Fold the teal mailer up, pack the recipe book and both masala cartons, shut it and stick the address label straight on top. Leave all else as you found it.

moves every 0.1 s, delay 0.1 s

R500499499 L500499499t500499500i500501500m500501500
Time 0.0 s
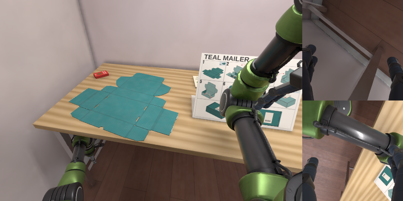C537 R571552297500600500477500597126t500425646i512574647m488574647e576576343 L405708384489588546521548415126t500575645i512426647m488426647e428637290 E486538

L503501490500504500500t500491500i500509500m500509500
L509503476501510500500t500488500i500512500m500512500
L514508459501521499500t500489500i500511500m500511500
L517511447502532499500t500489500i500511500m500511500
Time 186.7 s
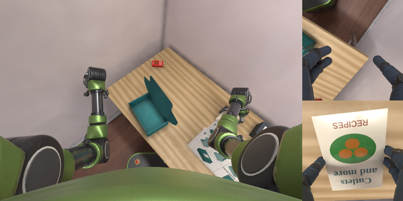C564 R633725328496600497430499572104t500441646i512563647m488563647e575648274 L418693357500600500406500535077t500547646i512453647m488454647e442652266 E500564

R460450506505488498500
R452450507506485498500
R447451509507483498500
R445454510508481499500
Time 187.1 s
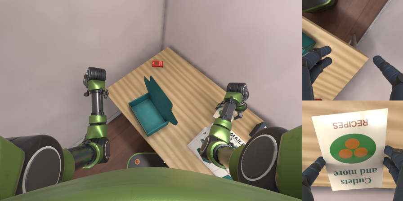C564 R620709331499600503421497561104t500441646i512563647m488563647e566652266 L419693357500600500406500535077t500547646i512453647m488454647e443652266 E500564

R444455511508480499500
R445456512508479500500
R446456514508478500500
R448455516508477502500
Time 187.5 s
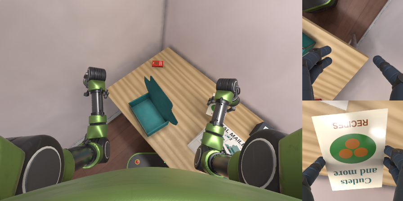C564 R602694335499599512409494541104t500441646i512563647m488563647e559654256 L419693357501600500406500535077t500547646i512453647m488454647e443652266 E500564

R449454517508476503500
R451452518509475504500
R452451518509474504500
R453450517509474504500
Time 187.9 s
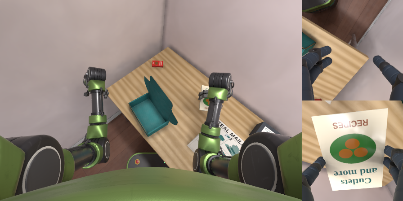C564 R585679342492598520401489513104t500441646i512563647m488563647e557654254 L419693357501600500406500535077t500547646i512453647m488454647e443652266 E500564

R452450516508475504500
R450451514509476504500
R448453511509478504500
R446456508510480503500
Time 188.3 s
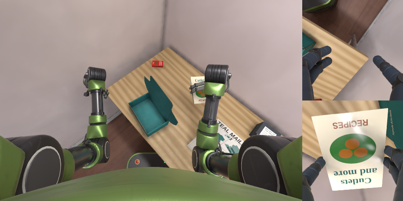C564 R568662347482595525403486483104t500441646i512563647m488563647e556654257 L419693357501600500406500535077t500547646i512453647m488454647e443652266 E500564

R443459504510482502500
R440462500510484501500
R438465496510486500500
R436470493510488500500
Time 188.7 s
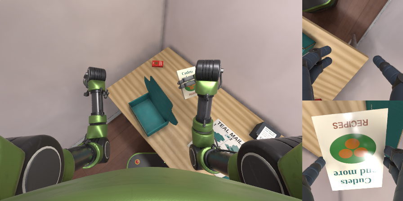C564 R549649349474591531408487462104t500441646i512563647m488563647e554653261 L419693357501600500406500535077t500547646i512453647m488454647e443652266 E500564

R434474490511490499500
R433478488510491499500
R432482486510492498500
R432488484509494497500
